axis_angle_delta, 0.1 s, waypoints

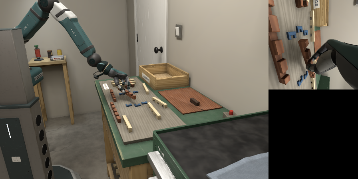R -36 -607 67, -53 -36 -77, 53 -85 3, 3, tips 15 33 124, 16 57 125, 6 45 63. Base. Camera -1138 -658 465, 94 1 -34, -1 -100 -4

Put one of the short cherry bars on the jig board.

position: 0.0 -0.1 0.0; rotation: 0.26 0.66 -0.71 0.4; gripper: 0.0; thumb: 0.1 0.8 -0.2; index: 0.1 -0.8 -0.3
base: 6.0 -0.3 -5.7
